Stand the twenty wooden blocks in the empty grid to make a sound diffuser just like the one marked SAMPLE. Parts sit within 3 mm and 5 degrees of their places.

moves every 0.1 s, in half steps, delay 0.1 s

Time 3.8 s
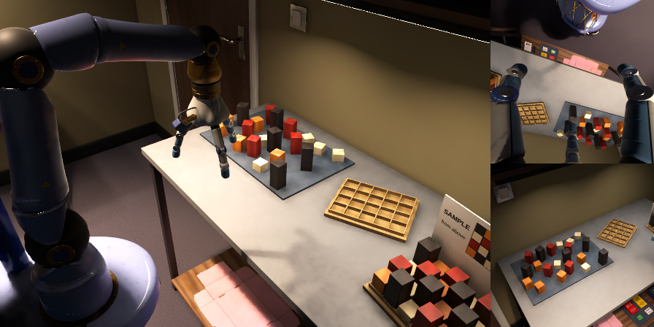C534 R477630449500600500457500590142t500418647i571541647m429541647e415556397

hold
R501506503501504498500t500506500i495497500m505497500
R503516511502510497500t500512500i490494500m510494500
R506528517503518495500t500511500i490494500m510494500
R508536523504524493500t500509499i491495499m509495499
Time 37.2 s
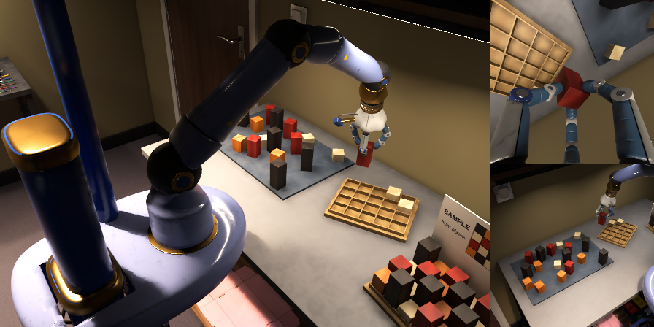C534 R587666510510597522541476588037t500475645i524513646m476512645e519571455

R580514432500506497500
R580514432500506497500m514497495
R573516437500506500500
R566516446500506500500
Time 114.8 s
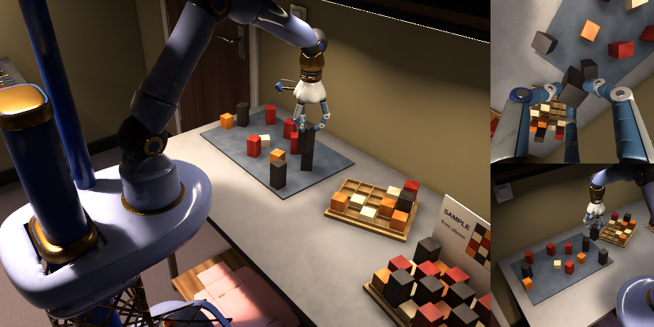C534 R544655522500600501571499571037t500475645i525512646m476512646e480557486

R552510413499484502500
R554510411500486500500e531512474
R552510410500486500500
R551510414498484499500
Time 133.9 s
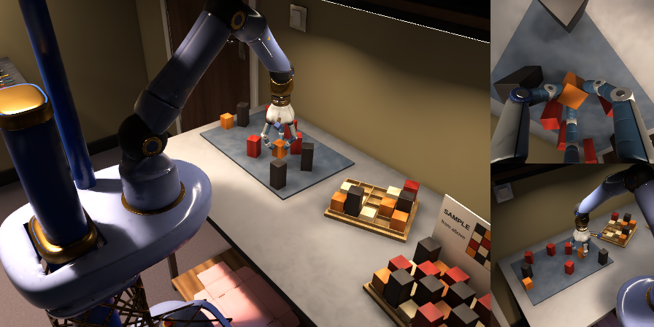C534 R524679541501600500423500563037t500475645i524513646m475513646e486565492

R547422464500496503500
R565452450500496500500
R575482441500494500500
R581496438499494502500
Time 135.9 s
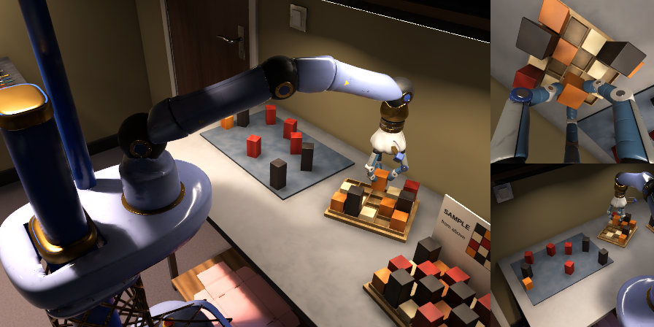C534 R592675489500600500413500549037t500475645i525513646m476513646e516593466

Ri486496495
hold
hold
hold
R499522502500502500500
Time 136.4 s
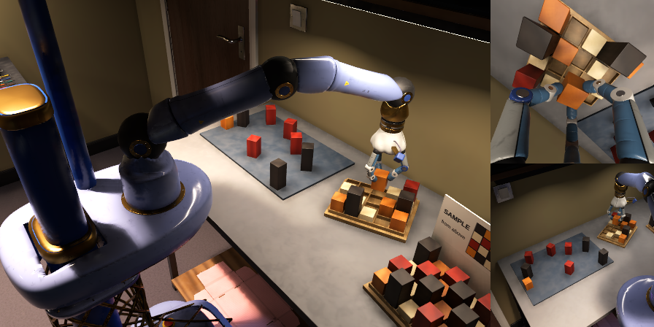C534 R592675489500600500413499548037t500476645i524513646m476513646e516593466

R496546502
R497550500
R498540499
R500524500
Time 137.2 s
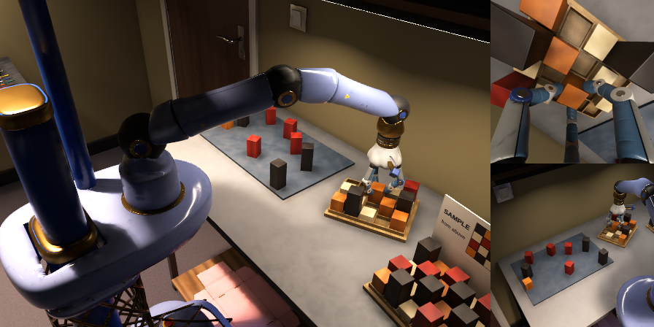C534 R591687489500600500413499549037t500476645i524513646m476513646e518598466

R500514500
hold
hold
hold
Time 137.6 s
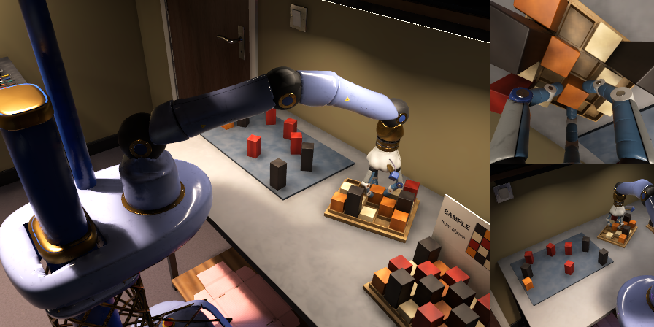C534 R591689489500600500413500549037t500476645i524513646m476513646e518600466

R500502500t500503499i493498498m507498498
Rt500499500i499500500m501500500
Ri501500500m499500500
Rt500498500i501501500m499501500
Rt500498500i501501500m498501500
Rt500497500i502502500m498502500
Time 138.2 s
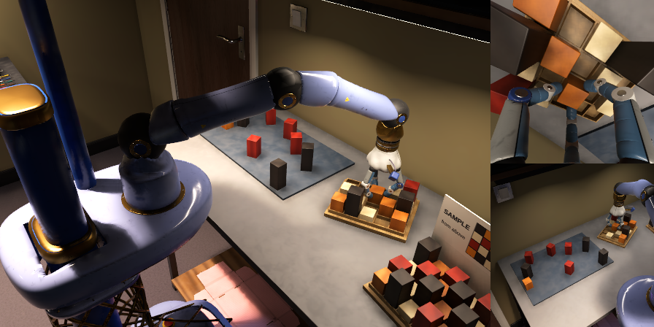C534 R591689489500600500413499549042t500473645i527514646m474514646e518600466

R500498500t500493501i505504500m495503500
R500490500t500493501i504503500m496503500
R499470502t500494501
R493450505i501501500
R476440524500502500500
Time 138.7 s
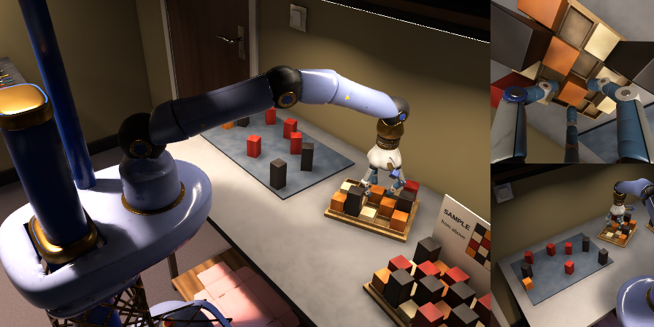C534 R591686489500600500413500549053t500466646i531517646m469517646e518598466

R456442547500504500500m500501500
R439462566500506500500t500499500i500501500
R429484576502506501500e461444538
R426494579500506503500e463454542
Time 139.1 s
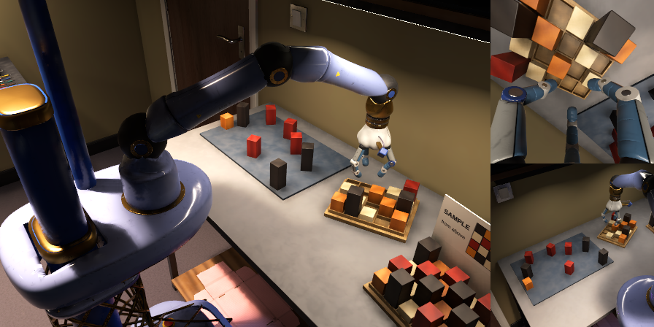C534 R582675498501600500414500552055t500465646i531518646m469518646e512585469

R422494580499508502500e464460538
R422494580499508502500e466466536
R426494579502506501500e467472538
R425496580502506501500
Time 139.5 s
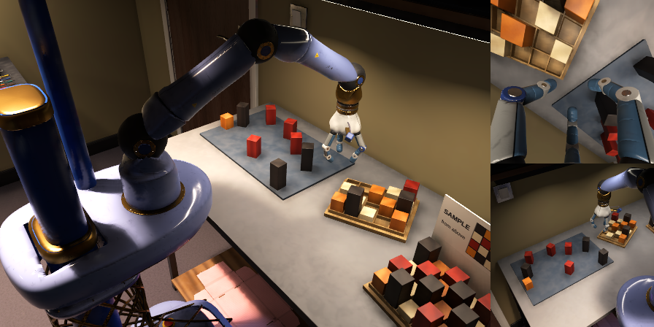C534 R568674513500600500417500556055t500464646i531518646m469518646e503575478

R423496579499508502500
R423494582499508502500
R425496580500506500500
R426496579502506501500
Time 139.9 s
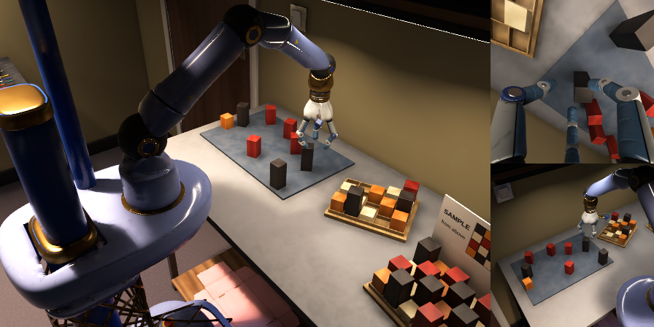C534 R549673533500600500421500561055t500464646i531518646m469518646e495570487

R425494580502506501500
R425496580500506500500
R426496579500508500500
R426494579500508500500
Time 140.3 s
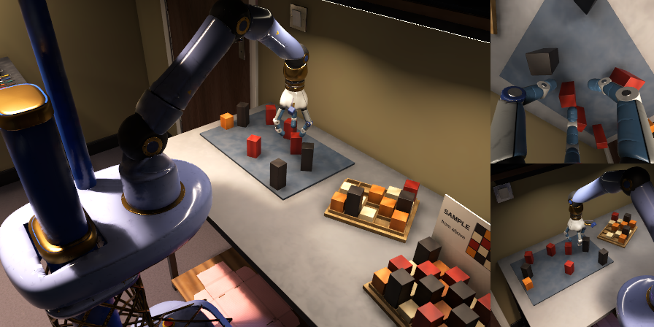C534 R532672551500600500424500565055t500464646i531518646m469518646e488569496

R425496580500506500500
R425496580502506501500
R426496579502508501500
R425496580500508500500
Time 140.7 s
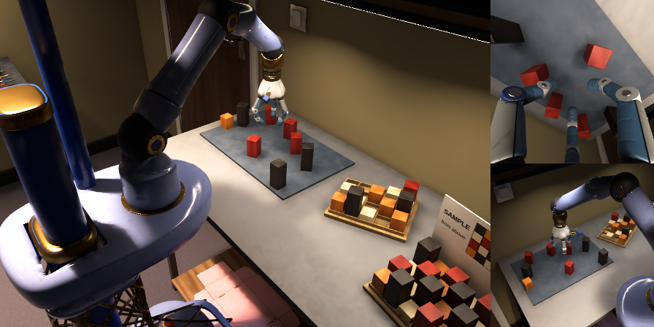C534 R515671568500600500428500569055t500464646i531518646m469518646e481570505

R423496582500506500500
R425496580500506500500
R426496579500506500500
R425496580503506500500
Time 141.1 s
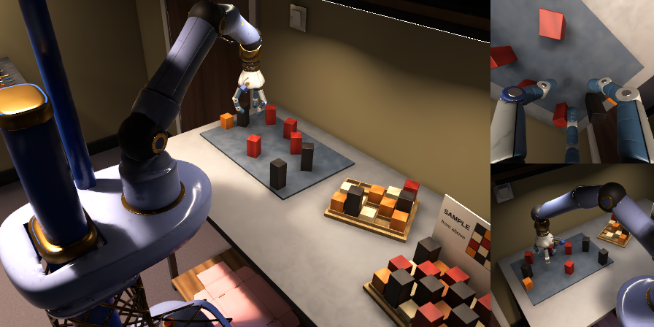C534 R498670586500600500432500573055t500464646i531518646m469518646e473576516

R426496579503508500500
R434500570
R446508559500504500500
R466520539
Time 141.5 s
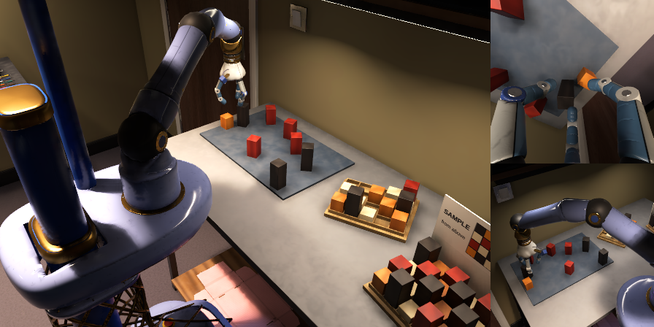C534 R482670603500600500435500576055t500464646i531518646m469518646e465586526

R483528520
R493518508503500500500
hold
hold
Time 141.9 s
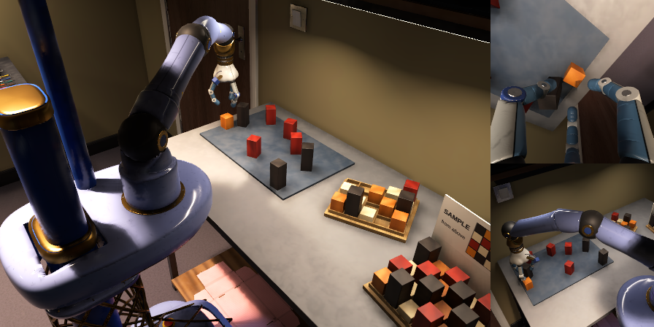C534 R477674609500600500436500577055t500464646i531518646m469518646e462593531

hold
hold
R500500500
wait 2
R498522496500502500500
R497544495
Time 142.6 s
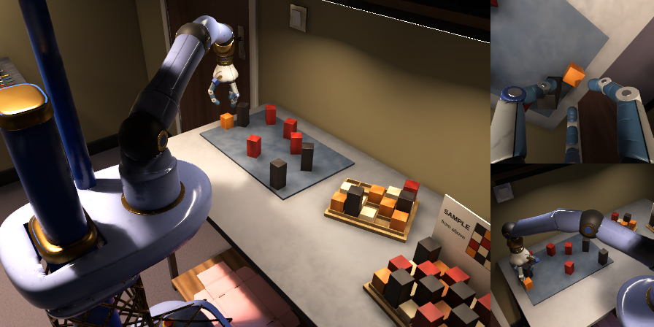C534 R477674609500600500436500577055t500464646i531518646m469518646e462593531

R497554497
R498554499
R498548499
R500536500
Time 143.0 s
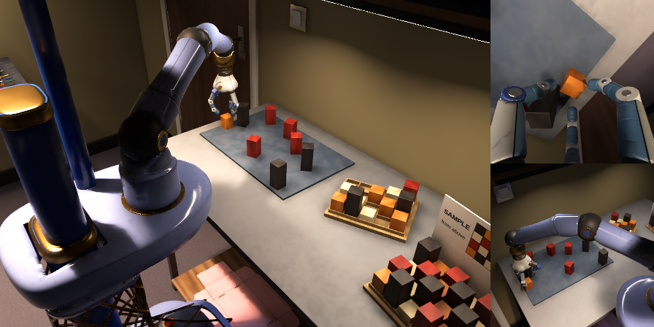C534 R476686608500600500437500577055t500464646i531518646m469518646e462597532

R500520500
hold
hold
hold
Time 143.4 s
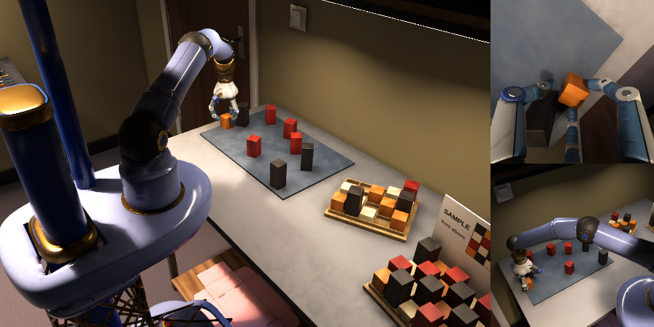C534 R476691608500600500437500577055t500464646i531518646m469518646e463599533

Rt500505500i496497500m504497500
Rt500510500i491494500m509495500
Rt500511500i490494500m510494500
Rt500501500i497498500m503498500
Rt500502498i494497497m506497497
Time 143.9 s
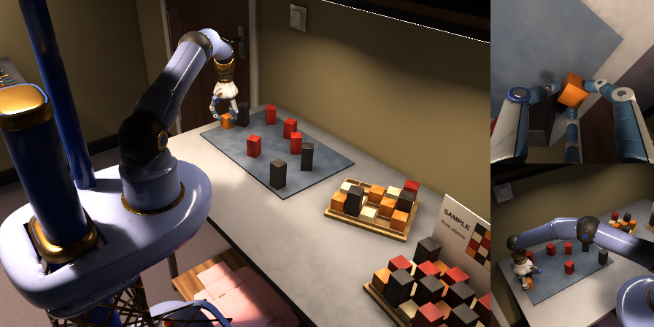C534 R476691608500600500437500577041t500473646i526514647m475514647e463599533

Rt500505497i488495495m511494495
Rt500509497i486493494m514493494
Rt500507498
R500486500m513495495
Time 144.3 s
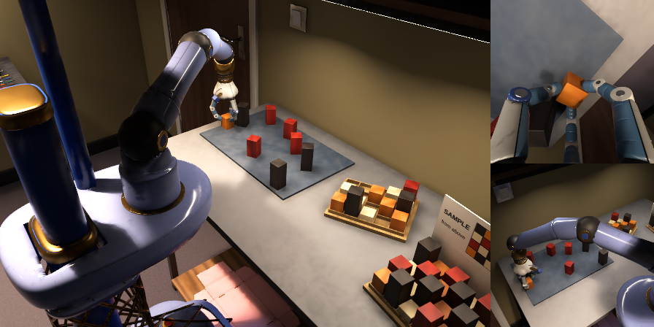C534 R476691608500600500437500577038t500474645i524512646m475512646e463599533

R500462500i487495495
R500436500
R500416500
R504404495
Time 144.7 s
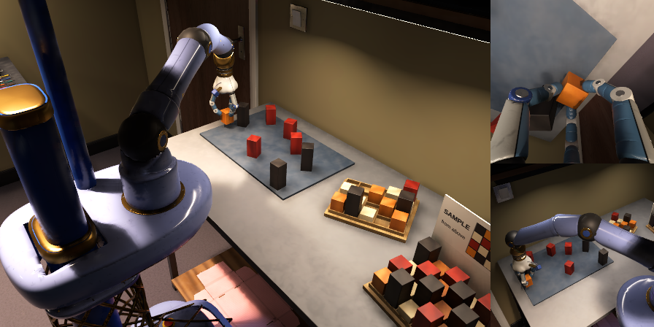C534 R476683608500600501437500577037t500475645i524512646m475512646e462595532

R512402489
R531418471
R556450448499496502500
R571478431499492502500
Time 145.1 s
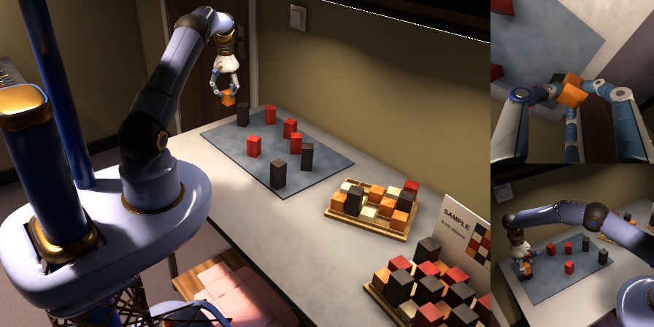C534 R479663605500600501437500578037t500475645i524512646m475512646e463584526

R576496428500492500500
R577502427498492499500
R579504425497492500500m514496495
R579504425499492502500
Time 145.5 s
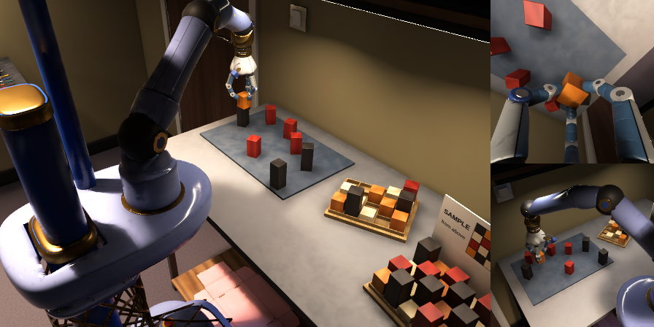C534 R495661590500600501432500574037t500475645i524512646m475512646e471574516

R576504425500492500500
R576504425498492499500
R577504427498494499500e526488464
R576504428500494500500e526492467
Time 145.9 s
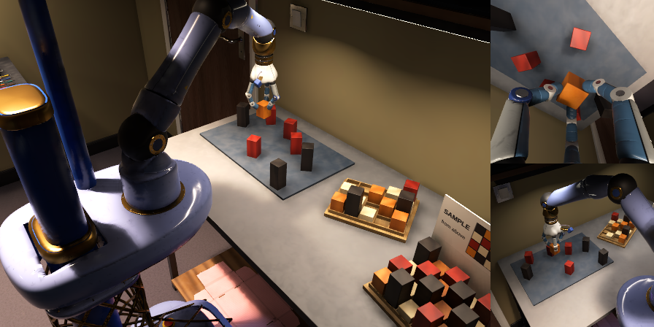C534 R513662573500600501428500569037t500475645i525512646m476513646e479569506

R577504427500492500500
R574504427499492502500
R576504425497492500500t500505498
R577504427498492499500i486496495
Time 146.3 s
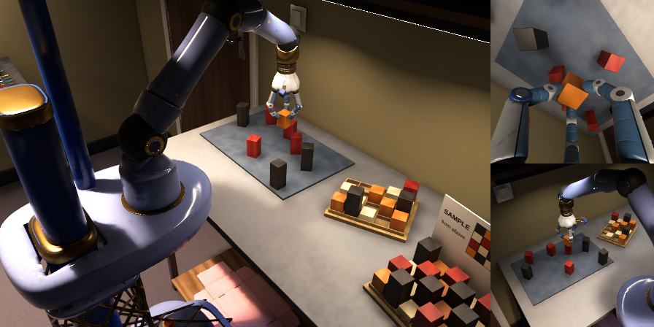C534 R528663560500600501424500566037t500475645i525512646m476513646e485568498

R576504428500492500500
R577504427500492500500
R576506425501494498500m514496495
R574506427500494497500
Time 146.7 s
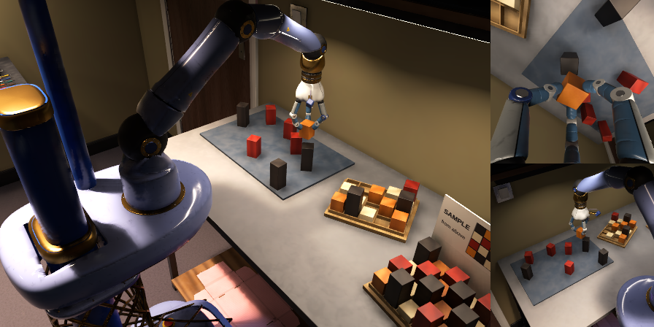C534 R545664543500600500420500561037t500475645i524512646m476513646e493570490

R577508427498492499500
R576510428500492500500
R577514427500492500500
R574514427498492499500
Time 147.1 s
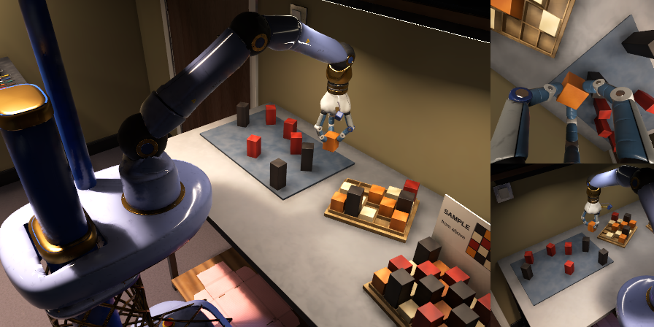C534 R564666525500600500417500555037t500475645i524512646m476513646e501575482

R575514430500492497500
R571514431501494498500
R561514439500496500500
R547518456498496499500
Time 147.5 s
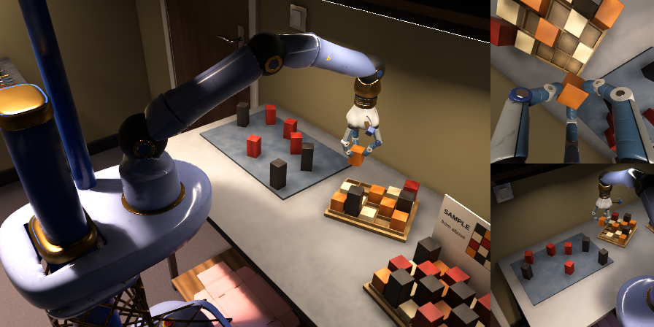C534 R581669510500600500414500550037t500475645i524512646m476513646e510585476

R525528477
R511524491
R505512497
R500502500
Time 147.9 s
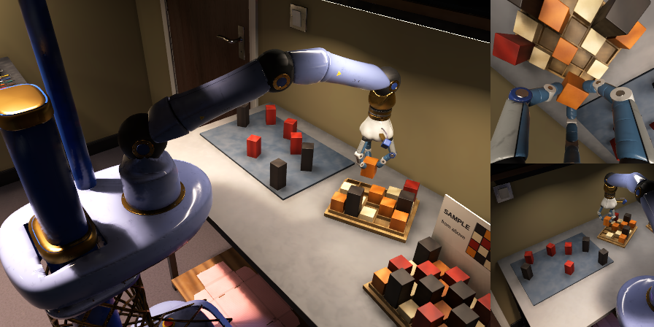C534 R588674503500600500413500549037t500475645i524512646m476513646e514593474

Rm514497495
hold
hold
Rm514496495
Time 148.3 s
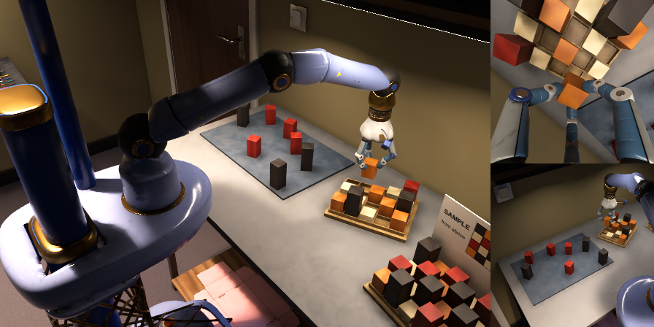C534 R588674503500600500413500549037t500475645i525512646m476513646e514593474

hold
Ri485496495
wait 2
R497514500
R494530500i485496494
R496538502
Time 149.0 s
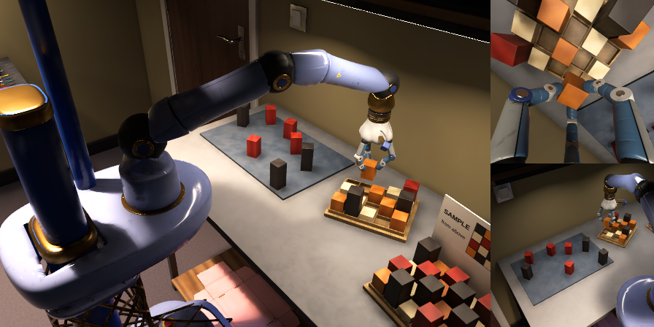C534 R587677503500600500413500549037t500475645i525513646m476513646e514593474

R499538502
R500530500
R498524499
R500516500
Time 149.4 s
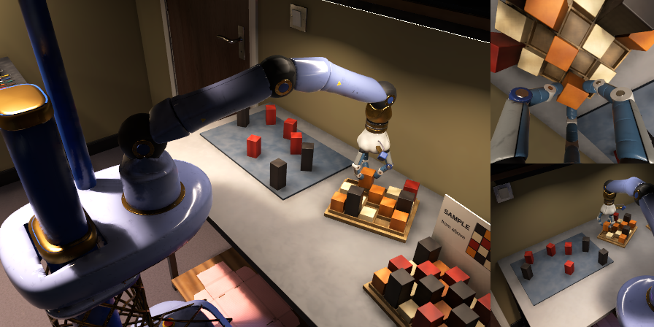C534 R587684503500600500413500549037t500475645i524513646m476513646e515596474

R500510500
R500508500
R500510500
R500512500
